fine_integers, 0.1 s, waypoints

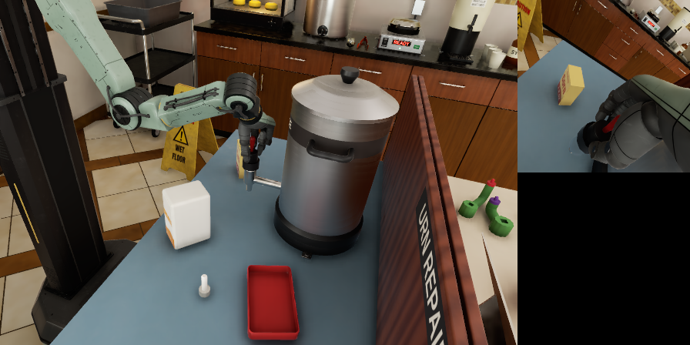R 624 88 200, 0 0 -100, 12 99 0, 33, tips 20 29 149, 31 81 149, 7 82 150, -13 52 68. Camera 902 -739 726, -24 79 -56, 94 34 7
62399,8847,20015,-1889,-31338,11,3299,2009,2937,14852,3103,8125,14930,725,8167,14981,-1342,5218,6760

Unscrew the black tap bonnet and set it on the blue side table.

62399,8848,20015,-8447,-30225,2,4504,1956,2285,14801,3047,8830,14978,726,8651,14982,-1342,5069,7310
